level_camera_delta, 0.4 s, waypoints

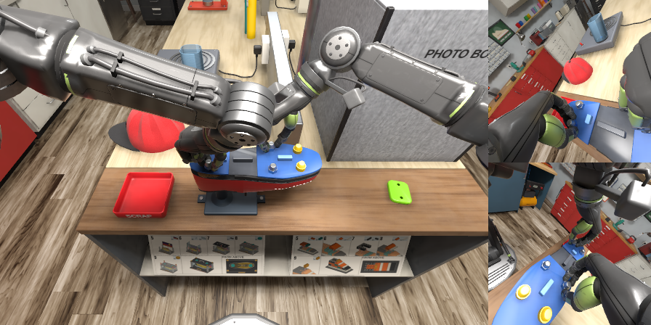R 62 387 377, -4 100 -1, -98 -4 -21, 11, tips 15 34 124, 24 61 125, 6 59 124, -10 43 56, -22 42 51. L -73 386 322, -3 100 1, 76 3 -64, 12, tips 15 -34 124, 23 -60 125, 6 -61 124, -10 -42 56, -22 -41 51. Base. Head 0 50. Camera 1392, 0 77 64, 100 0 0

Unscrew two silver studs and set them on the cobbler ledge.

R501499500500512500508t500495500i500505500m500504500r500500500l501500500 L499499500500511499507t500504500i500495500m500496500r500501500l500500500
